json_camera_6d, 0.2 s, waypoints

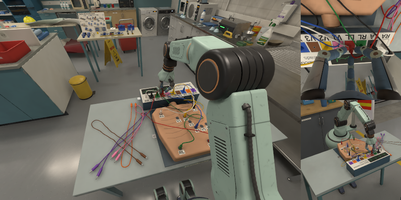R 80 -65 708, -9 67 73, -95 -28 13, 24, tips 0 -20 147, 17 9 146, -18 10 147. Base. Head -13 46. Camera 587, 0 -70 -72
{"arm": {"position": [0.080, -0.065, 0.708], "rotation": [-0.294, 0.684, -0.667, -0.951, -0.277, 0.135], "gripper": 0.024, "thumb": [0.000, -0.020, 0.147], "index": [0.017, 0.009, 0.146], "middle": [-0.018, 0.010, 0.147]}, "base": [0.000, 0.000, 0.000], "head": [-0.225, 0.799]}

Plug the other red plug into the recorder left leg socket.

{"arm": {"position": [0.080, -0.065, 0.708], "rotation": [-0.295, 0.686, -0.665, -0.956, -0.215, 0.202], "gripper": 0.024, "thumb": [0.000, -0.020, 0.147], "index": [0.017, 0.011, 0.147], "middle": [-0.018, 0.011, 0.147]}, "base": [0.000, 0.000, 0.000], "head": [-0.223, 0.799]}
